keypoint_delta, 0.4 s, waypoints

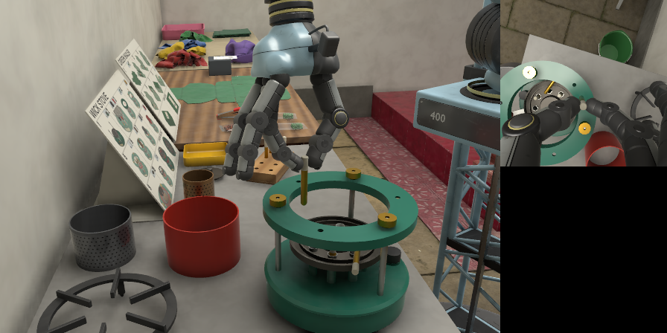R 67 251 626, 7 96 -28, -94 -2 -33, 4, tips 0 -16 175, 30 95 176, 0 12 178, -30 97 176. Base. Camera 540, -1 39 92, 100 3 0

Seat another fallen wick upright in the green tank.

R528517555495500500509497494t500507497i500500500m500487495r500500500 B500500500
